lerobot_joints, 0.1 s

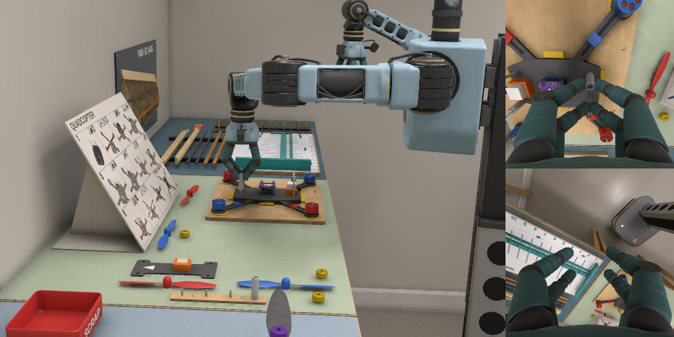R joints 121 98 -94 120 -80 115 70, 326 -424 254, 0 0 -100, -70 71 0, 42, tips 19 -29 131, 19 29 131, -19 29 131, -19 -29 131. L joints 89 15 -98 76 -89 82 76, 513 31 77, -1 1 -100, 96 26 0, 7, tips 18 12 130, 19 -11 130, -19 -6 129, -19 7 128. Torso joints 720. Base. Camera 9 1534 509, 29 -92 -26, -95 -31 2
{"right_j1.pos": 121.0, "right_j2.pos": 98.0, "right_j3.pos": -93.9, "right_j4.pos": 120.4, "right_j5.pos": -79.7, "right_j6.pos": 114.9, "right_j7.pos": 70.2, "right_grip.pos": 38, "right_thumb_x.pos": 18.6, "right_thumb_y.pos": -29.2, "right_thumb_z.pos": 130.6, "right_index_x.pos": 18.6, "right_index_y.pos": 29.0, "right_index_z.pos": 131.4, "right_middle_x.pos": -18.6, "right_middle_y.pos": 29.0, "right_middle_z.pos": 131.4, "right_ring_x.pos": -18.6, "right_ring_y.pos": -28.9, "right_ring_z.pos": 131.4, "left_j1.pos": 89.4, "left_j2.pos": 14.9, "left_j3.pos": -98.3, "left_j4.pos": 76.1, "left_j5.pos": -88.6, "left_j6.pos": 82.3, "left_j7.pos": 76.4, "left_grip.pos": 6, "left_thumb_x.pos": 18.3, "left_thumb_y.pos": 12.0, "left_thumb_z.pos": 130.4, "left_index_x.pos": 18.6, "left_index_y.pos": -10.8, "left_index_z.pos": 130.4, "left_middle_x.pos": -18.6, "left_middle_y.pos": -5.6, "left_middle_z.pos": 128.7, "left_ring_x.pos": -18.6, "left_ring_y.pos": 6.6, "left_ring_z.pos": 128.4, "t1.pos": 720.5, "forward.pos": 0.0, "left.pos": 0.0, "turn_left.pos": 0.0}

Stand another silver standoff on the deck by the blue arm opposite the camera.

{"right_j1.pos": 121.0, "right_j2.pos": 98.0, "right_j3.pos": -93.9, "right_j4.pos": 120.4, "right_j5.pos": -79.7, "right_j6.pos": 114.9, "right_j7.pos": 70.2, "right_grip.pos": 38, "right_thumb_x.pos": 18.6, "right_thumb_y.pos": -29.9, "right_thumb_z.pos": 131.2, "right_index_x.pos": 18.6, "right_index_y.pos": 29.3, "right_index_z.pos": 131.4, "right_middle_x.pos": -18.6, "right_middle_y.pos": 29.3, "right_middle_z.pos": 131.4, "right_ring_x.pos": -18.6, "right_ring_y.pos": -29.3, "right_ring_z.pos": 131.4, "left_j1.pos": 88.1, "left_j2.pos": 14.5, "left_j3.pos": -99.0, "left_j4.pos": 75.5, "left_j5.pos": -89.5, "left_j6.pos": 80.9, "left_j7.pos": 76.3, "left_grip.pos": 0, "left_thumb_x.pos": 18.3, "left_thumb_y.pos": 4.4, "left_thumb_z.pos": 127.6, "left_index_x.pos": 18.6, "left_index_y.pos": 0.6, "left_index_z.pos": 125.6, "left_middle_x.pos": -18.6, "left_middle_y.pos": 0.5, "left_middle_z.pos": 125.9, "left_ring_x.pos": -18.6, "left_ring_y.pos": 1.3, "left_ring_z.pos": 125.7, "t1.pos": 720.5, "forward.pos": 0.2, "left.pos": 0.1, "turn_left.pos": 0.0}
